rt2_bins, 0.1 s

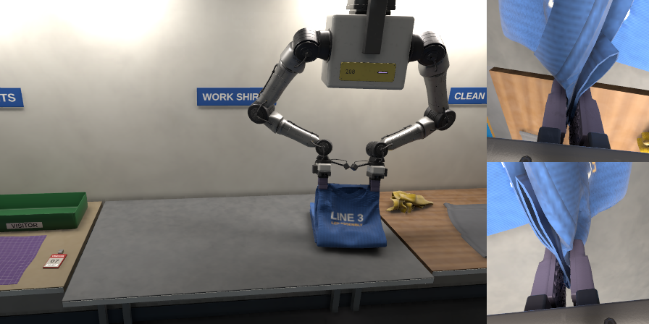R 22 -116 223, 26 1 -96, 96 0 26, 9. L 23 111 222, 26 0 -96, -96 1 -26, 8. Base. Camera 1685 -403 944, -94 -4 -35, -5 100 2

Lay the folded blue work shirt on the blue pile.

0 125 128 124 128 127 128 241 125 128 124 128 126 128 242 128 128 128
